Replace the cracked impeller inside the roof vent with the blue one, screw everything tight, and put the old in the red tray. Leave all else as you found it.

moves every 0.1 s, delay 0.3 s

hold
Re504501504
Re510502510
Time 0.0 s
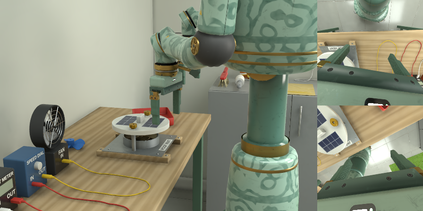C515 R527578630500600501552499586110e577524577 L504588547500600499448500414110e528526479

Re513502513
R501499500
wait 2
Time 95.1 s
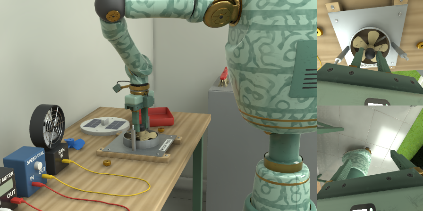C515 R650637692500600501597499525110e654587619 L482615603500600500573500568037e466507556

L500499499500559500500
L501500500500554500500
L501500500500533500500
L500500500500512500500
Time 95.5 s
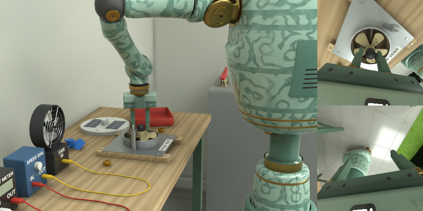C515 R650637692500600501597499525110e654587619 L482615603500600500600500497037e466507556

hold
hold
L500499500500474500463
L500499500500450500500
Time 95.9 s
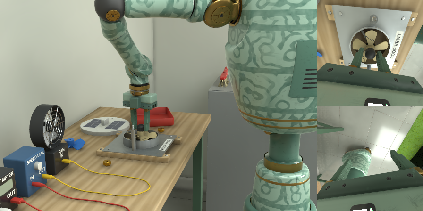C515 R650637692500600501597499525110e654587619 L482615603500600500590500457037e466507557

L500499500500442500500
L499499500500442500500
L500499500500442500500
L500499500500441500500
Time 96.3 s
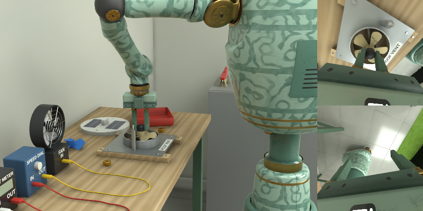C515 R650637692500600501597499525110e654587619 L482615603500600500599500515027e466507557

L500499500499441500500
L500499500499442500500
L500499500499442500500
L500499500499442500500
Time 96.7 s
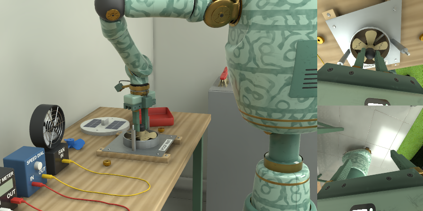C515 R650637692500600501597499525110e654587619 L482615603500600500551500586027e466507557

L500499500499441500500
L500499500499441500500
L500499500499442500500
L500499500499442499500
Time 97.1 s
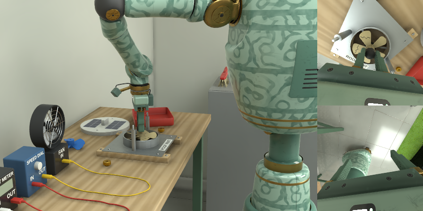C515 R650637692500600501597499525110e654587619 L482615603500600501476499597027e466507556

L500499500499442499500e500502497
L500499500499441499500
L500499500499441499500
L500499500500442499500
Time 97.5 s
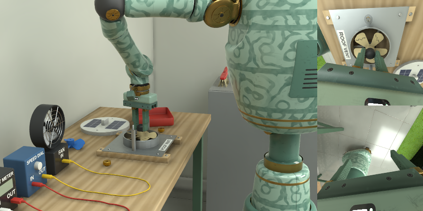C515 R650637692500600501597499525110e654587619 L482615603499600500409499542027e466507557

L500499500500442499500
L499499500500441499500
L499499500500441499500
L499499500500442499500
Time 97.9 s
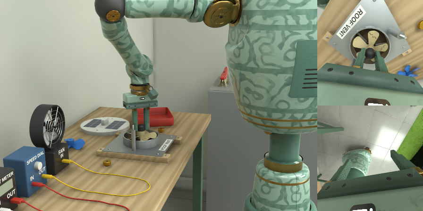C515 R650637692500600501597499525110e654587619 L482615603499600500410499456027e466507556

L499499500500442500500
L499499500500441500500
L499499500500441500500
L499499500500446500500
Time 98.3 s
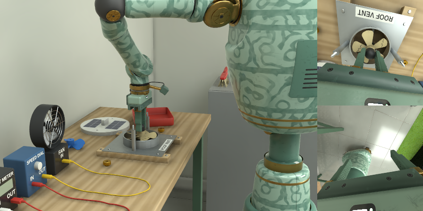C515 R650637692500600501597499525110e654587619 L482615603500600500477500403027e466507556

L499499500500466500500
L499500500500488500500
hold
hold
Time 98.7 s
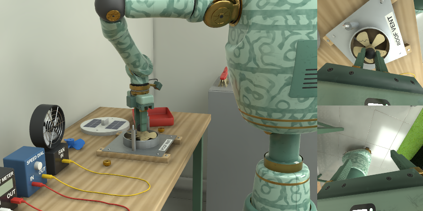C515 R650637692500600501597499525110e654587619 L482615603500600500556500417027e466507556

L499500500500525500510
L499500500500550500509e500502498
L500500500500559500500
L501499500500559500500
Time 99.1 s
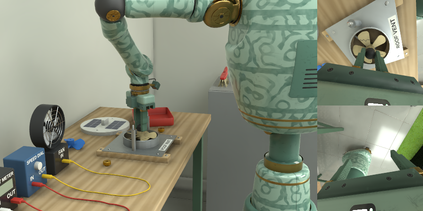C515 R650637692500600501597499525110e654587619 L482615603500600500556500417028e466507556

L501499499500558500500
L500500499500558500500
L500500500500558500500
L500500500500558500500
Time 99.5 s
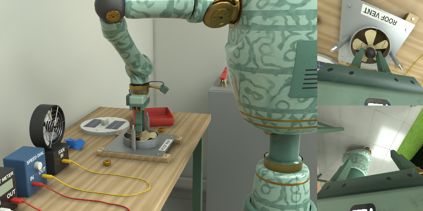C515 R650637692500600501597499525110e654587619 L482615603500600500461500408036e466507556

L501500500500559500500
L501499500500559500500
L500499500500559500500
L500500499500558500500
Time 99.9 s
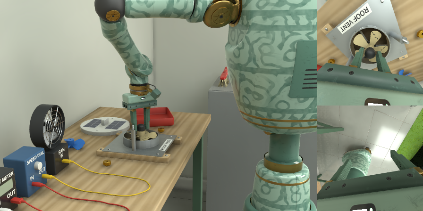C515 R650637692500600501597499525110e654587619 L482615603500600500404500472036e466507556

L500500499500558500500
L500499500500558500500e500502498
L500500500500558500500
L500500500501559500500
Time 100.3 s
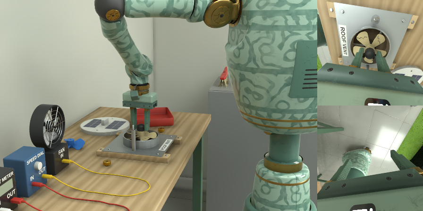C515 R650637692500600501597499525110e654587619 L482615603500600500412500548036e466507556

L500500499501559500500
L500499500500558500500
L500499500500558500500
L500500500500558500500
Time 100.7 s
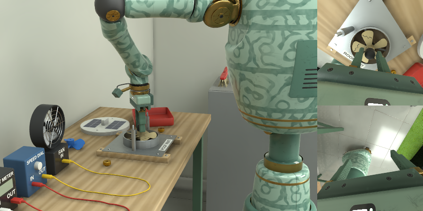C515 R650637692500600501597499525110e654587619 L482615603500600500493500600036e466507556

L500500500501558500500
L500499500501559500500
L501499500500559500500
L501500500500558500500
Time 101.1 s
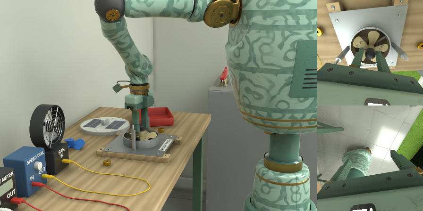C515 R650637692500600501597499525110e654587619 L482615603500600500565500576036e466507557

L500500500500558500500
L500500500501554500500
L500500500500534500500
L500499499500512500500
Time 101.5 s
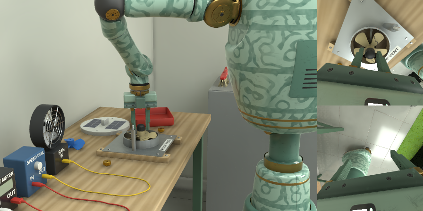C515 R650637692500600501597499525110e654587619 L482615603500600500599500486036e466506557

L500499500
hold
L500500500500495500464
L500500500500475500500
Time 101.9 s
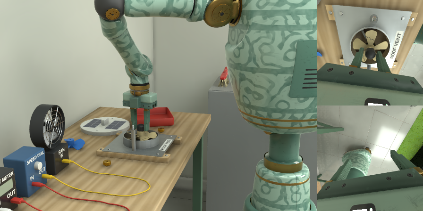C515 R650637692500600501597499525110e654587619 L482615603500600500590500457036e466506557

L499500500500453500500e500501497
L500500500500444500500
L500500500500442500500
L500500500499441500500
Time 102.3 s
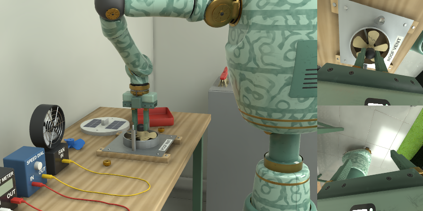C515 R651637692500600501597499525110e654586619 L482615603500600500600500493026e466506557

L500500500499441500500
L499500500500442500500
L499500500500442500500
L499500500499442500500
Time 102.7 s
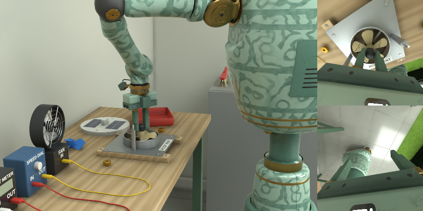C515 R650637692500600501597499525110e654586619 L482615603500600500568500573026e466506557

L499500500499441500500
L499500500499441500500
L499500500499442500500e500503496
L499500500499442500500
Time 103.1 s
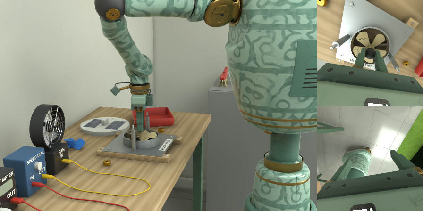C515 R650637692500600501597499525110e654586619 L482615603500600500486500599026e466506557

L500500500499442500500
L500500500500442500500
L500500500500441499500
L499500500500441499500
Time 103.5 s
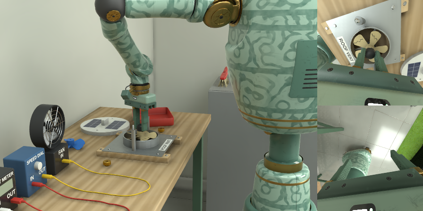C515 R650637692500600501597499525110e654587619 L482615603500600500421499561026e466507556

L499500500500442499500
L500500500500442499500
L500500500500441500500
L500500500500441500500
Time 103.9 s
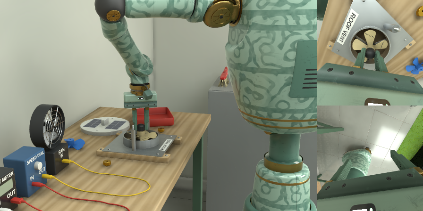C515 R651637692500600501597499525110e654587619 L482615603500600500403500477026e466507556

L500500500500442499500
L500500500500442499500
L500500500500441500500
L500500500500441500500
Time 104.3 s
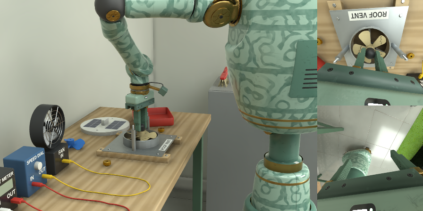C515 R650637692500600501597499525110e654587619 L482615603500600500457500410026e466507556

L500500500500446500500
L500500500500467500500
L500500500500489500500
L500500500500498500500
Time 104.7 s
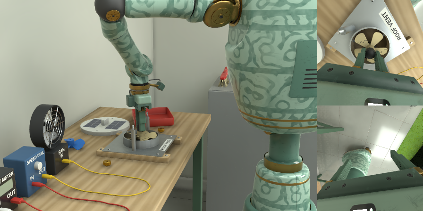C515 R650637692500600501597499525110e654587619 L482614603500600500551500414026e466507556

hold
L500500500500504500510
L500500500500525500500
L500500500500547500500
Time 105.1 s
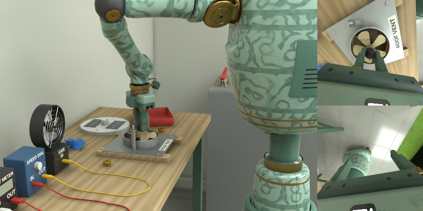C515 R650637692500600501597499525110e654587619 L482615603500600500559500419026e466507556

L500499500500556500500e500502498
L500499500500558500500
L500500500500559500500
L500500499500558500500
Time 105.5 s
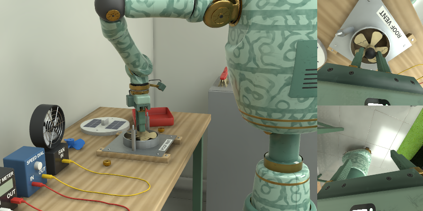C515 R650637692500600501597499525110e654587619 L482615603500600500505500400036e466507556

L500500500500558500500
L500499500500559500500
L501499500500559500500
L501500500500558500500
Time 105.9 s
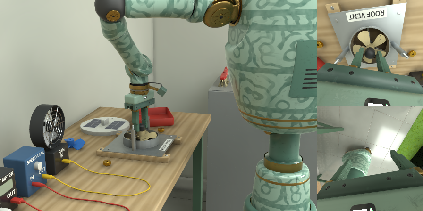C515 R650637692500600501597499525110e654587619 L482615603500600500425500434036e466507556

L500500500500558500500
L500500500500558500500
L500500500500558500500
L500500499500558500500
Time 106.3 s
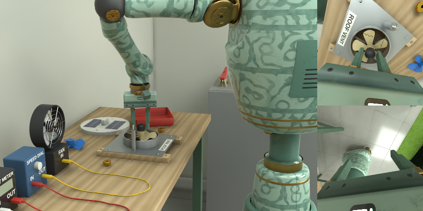C515 R650637692500600501597499525110e654587619 L482615603500600500400500505036e466507556

L500499499501558500500
L500499500501559500500
L500500500500559500500e500502498
L500500500500558500500
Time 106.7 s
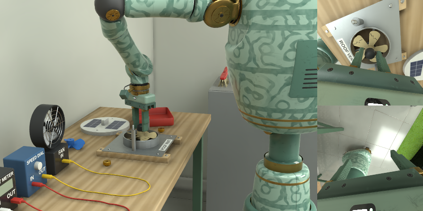C515 R650637692500600501597499525110e654587619 L482615603500600500450500587036e466506556

L500499500500558500500
L500499500500558500500
L500500500500558500500
L500500500501559500500
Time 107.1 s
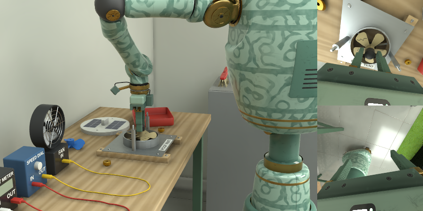C515 R650637692500600501597499525110e654587619 L482614603500600500537500593036e466507556

L500500500501559500500
L501500499500558500500
L501499500500558500500
L500499500500554500500
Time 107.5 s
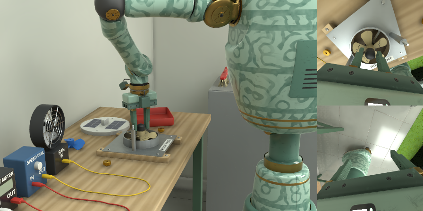C515 R650637692500600501597499525110e654587619 L482615603500600500592500540036e466506557

L500500500500534500500
hold
hold
hold
